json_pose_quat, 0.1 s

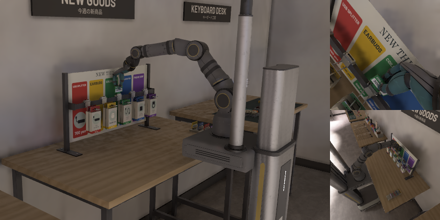R 656 59 279, 4 -1 -100, 99 10 4, 1, tips 13 33 105, 18 47 105, 4 45 105. Base. Camera -687 1516 622, 57 -79 -22, -81 -59 3
{"arm": {"position": [0.656, 0.059, 0.279], "rotation": [0.017, 0.671, 0.741, 0.008], "gripper": 0.001, "thumb": [0.013, 0.033, 0.105], "index": [0.018, 0.047, 0.105], "middle": [0.004, 0.045, 0.105]}, "base": [0.000, 0.000, 0.000]}

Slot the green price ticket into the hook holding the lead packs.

{"arm": {"position": [0.656, 0.060, 0.275], "rotation": [0.017, 0.658, 0.753, 0.009], "gripper": 0.000, "thumb": [0.013, 0.038, 0.103], "index": [0.018, 0.044, 0.104], "middle": [0.004, 0.042, 0.104]}}
